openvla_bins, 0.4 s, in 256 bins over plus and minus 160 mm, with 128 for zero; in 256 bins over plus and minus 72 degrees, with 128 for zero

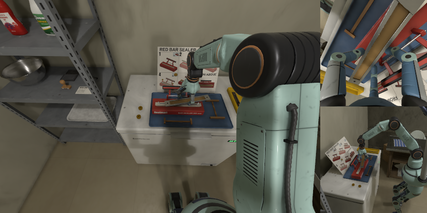R 160 -44 732, 1 61 79, -18 -78 60, 55, tips 0 -32 147, 32 20 148, -32 20 147. Base. Head 0 52. Camera 665, 0 -62 -79

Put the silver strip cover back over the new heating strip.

94 125 133 128 138 142 72 128 128 128 128 128 128 128 128 128 128 128 128 128 128
